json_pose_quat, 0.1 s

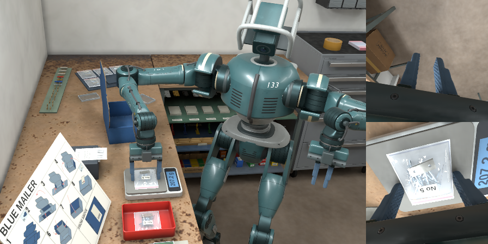R 471 -279 45, 15 9 -98, -53 85 0, 81. L 403 290 172, 20 0 -98, 1 100 0, 24. Base. Camera 1474 210 913, -82 -29 -50, -37 93 6
{"right": {"position": [0.471, -0.279, 0.045], "rotation": [0.084, -0.276, 0.957, 0.022], "gripper": 0.081}, "left": {"position": [0.403, 0.290, 0.172], "rotation": [0.103, 0.005, 0.995, -0.001], "gripper": 0.024}, "base": [0.000, 0.000, 0.000]}

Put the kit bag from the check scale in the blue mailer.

{"right": {"position": [0.472, -0.279, 0.056], "rotation": [0.084, -0.275, 0.957, 0.021], "gripper": 0.078}}
